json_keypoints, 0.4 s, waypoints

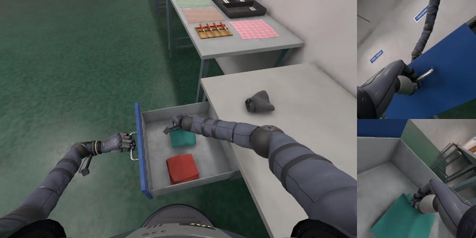R 604 12 628, 7 3 -100, 92 39 7, 0, tips 15 40 125, 21 52 126, 4 52 126, -13 47 121, -28 49 109. L 438 211 703, 16 -75 -65, -15 63 -76, 0, tips 15 -42 123, 20 -49 123, 4 -48 122, -13 -50 120, -27 -59 108. Base. Head 0 54. Camera 125 1 1371, 59 0 -81, 0 -100 0
{"right": {"points": [595.6, 8.3, 748.1, 594.5, 8.0, 627.7, 612.8, 15.7, 629.1], "thumb": [15.4, 39.6, 124.8], "index": [21.5, 51.9, 126.0], "middle": [3.6, 52.3, 126.2], "ring": [-12.7, 47.3, 121.2], "little": [-27.9, 48.8, 109.3]}, "left": {"points": [419.1, 300.3, 780.8, 436.7, 217.0, 695.6, 439.8, 204.5, 710.9], "thumb": [14.7, -42.2, 123.5], "index": [20.3, -49.4, 123.5], "middle": [4.4, -47.7, 122.4], "ring": [-12.6, -50.5, 120.3], "little": [-26.9, -58.7, 108.4]}, "base": [0.0, 0.0, 0.000], "head": [0.000, 0.944]}

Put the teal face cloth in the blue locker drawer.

{"right": {"points": [602.3, -0.7, 748.2, 605.7, 0.7, 627.8, 624.8, 6.8, 630.1], "thumb": [16.7, 55.8, 118.4], "index": [20.4, 43.9, 122.6], "middle": [4.6, 46.9, 124.0], "ring": [-12.7, 47.2, 121.1], "little": [-27.7, 49.6, 109.3]}, "left": {"points": [417.9, 300.4, 783.9, 435.8, 217.4, 698.6, 438.9, 204.8, 713.8], "thumb": [24.3, -77.2, 103.5], "index": [19.5, -30.4, 112.6], "middle": [4.9, -44.5, 119.8], "ring": [-11.7, -48.0, 119.7], "little": [-26.6, -57.0, 107.9]}, "base": [-0.1, 0.0, 0.000], "head": [-0.001, 0.942]}
